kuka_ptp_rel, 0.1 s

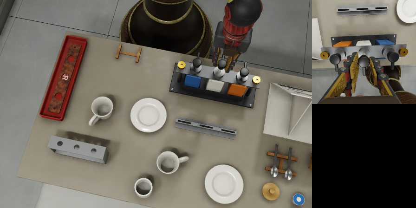R joints -49 20 28 84 0 48 27, 429 465 207, 0 0 -100, 38 -93 0, 25. Torso joints 255. Camera 965 582 1221, -29 -19 -94, -57 82 0

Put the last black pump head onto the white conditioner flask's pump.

PTP_REL {A1 0.00, A2 0.16, A3 0.14, A4 0.00, A5 0.00, A6 -0.30, A7 0.00}
GRIP(20.7)
